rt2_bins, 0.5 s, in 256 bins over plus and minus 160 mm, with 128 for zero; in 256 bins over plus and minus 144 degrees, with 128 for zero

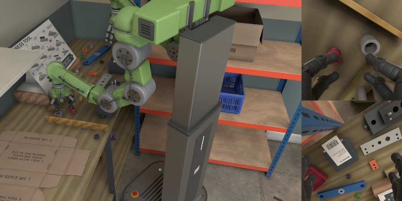R 580 -198 267, 0 0 -100, 0 100 0, 126, tips 18 -74 147, 18 74 147, -18 74 147, -18 -74 147. L 520 274 59, 16 -10 -98, 55 84 1, 44, tips 18 30 147, 18 -30 147, -18 -30 147, -18 30 147. Base. Camera -544 849 985, 50 -61 -62, -76 -65 3

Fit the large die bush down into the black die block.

0 128 128 128 128 128 128 0 128 128 128 128 128 128 128 128 128 128 128 128 137 152 125 127 128 130 165 128 128 128 128 128 128 128 128 128 128 128 128 128 128 128
